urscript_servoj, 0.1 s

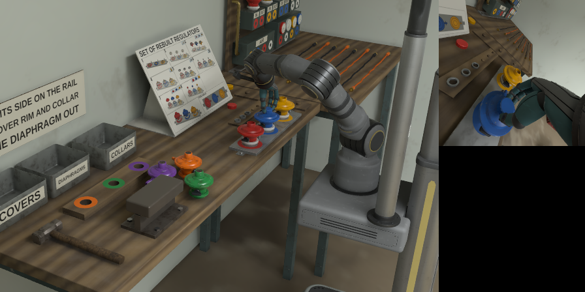R joints 114 -43 87 110 7 62 74, 406 -143 87, 0 -1 -100, -20 -98 1, 26, tips 12 20 104, 20 59 105, 5 58 105. Torso joints 405. Base. Camera -262 1677 850, 38 -82 -42, -90 -43 4
servoj([1.9983, -0.7464, 1.5217, 1.9235, 0.1308, 1.0839, 1.2949])
rq_move(172)
set_thumb([0.012, 0.020, 0.104])
set_index([0.020, 0.059, 0.105])
set_middle([0.005, 0.058, 0.105])
set_torso([0.405])
set_base([0.000, 0.000, 0.0000])

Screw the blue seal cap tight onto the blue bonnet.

servoj([2.2451, -0.8909, 1.6236, 1.6972, 0.2505, 1.4287, 1.5879])
rq_move(219)
set_thumb([0.016, 0.039, 0.099])
set_index([0.019, 0.051, 0.103])
set_middle([0.005, 0.050, 0.102])
